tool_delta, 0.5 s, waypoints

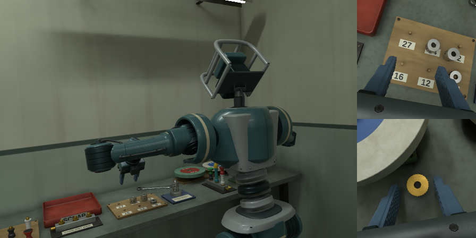R 432 474 1647, -48 84 -26, -49 0 87, 49. L -255 356 1183, -29 84 46, 85 0 53, 58. Base. Camera 1365, 0 7 100, 100 6 0

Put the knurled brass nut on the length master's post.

R497499526500500500500 L500500500 B500500500
